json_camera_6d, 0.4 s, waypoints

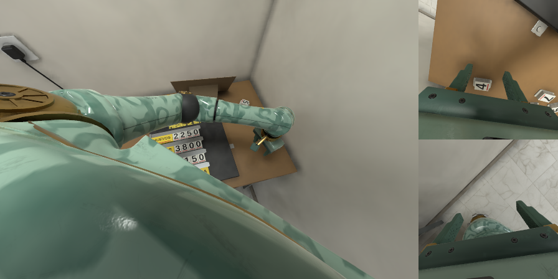R 270 584 659, 32 63 71, -31 78 -55, 110. L 227 32 614, 7 43 90, -46 -79 41, 63. Base. Head 32 63. Camera 1415, 0 -45 -89
{"right": {"position": [0.270, 0.584, 0.659], "rotation": [0.897, 0.048, -0.440, -0.310, 0.777, -0.548], "gripper": 0.110}, "left": {"position": [0.227, 0.032, 0.614], "rotation": [-0.884, 0.445, -0.144, -0.462, -0.788, 0.407], "gripper": 0.063}, "base": [0.000, 0.000, 0.000], "head": [0.557, 1.099]}

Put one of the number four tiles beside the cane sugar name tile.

{"right": {"position": [0.270, 0.584, 0.659], "rotation": [0.897, 0.048, -0.440, -0.310, 0.777, -0.547], "gripper": 0.110}, "left": {"position": [0.288, 0.014, 0.633], "rotation": [-0.856, 0.499, -0.138, -0.510, -0.764, 0.396], "gripper": 0.063}, "base": [0.000, 0.000, 0.000], "head": [0.556, 1.099]}
